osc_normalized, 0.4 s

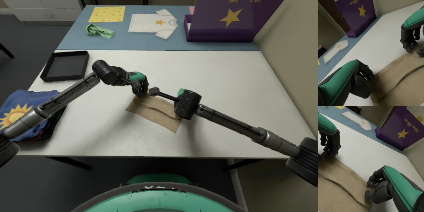R 426 -78 812, 5 10 -99, 93 -36 1, 16, tips 15 31 125, 21 62 126, 4 62 125, -13 63 122, -28 65 109. L 503 77 812, -6 -11 -99, -84 54 -1, 16, tips 15 -31 124, 21 -62 125, 4 -62 125, -13 -62 122, -28 -65 109. Base. Head 0 51. Camera 121 0 1298, 54 0 -84, 0 -100 0

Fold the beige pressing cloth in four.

[0.013, -0.005, -0.070, 0.000, 0.000, 0.000, 0.67, 0.000, 0.000, 0.000, 0.000, 0.000, 0.000, 0.000, 0.000, 0.000, 0.000, 0.000, 0.000, 0.000, 0.000, 0.000, 0.009, 0.001, -0.073, 0.000, 0.000, 0.000, 0.66, 0.000, 0.000, 0.000, 0.000, 0.000, 0.000, 0.000, 0.000, 0.000, 0.000, 0.000, 0.000, 0.000, 0.000, 0.000, 0.000, 0.000, 0.000, 0.000, 0.000]
